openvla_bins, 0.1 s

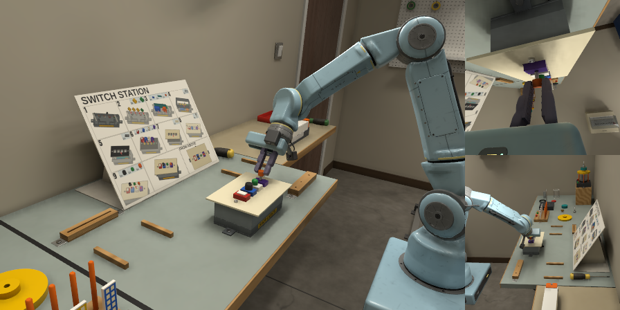R 82 37 870, -39 89 -26, 85 23 -48, 14. Camera 437, 5 -94 -34

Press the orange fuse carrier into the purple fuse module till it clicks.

128 129 128 128 128 128 0
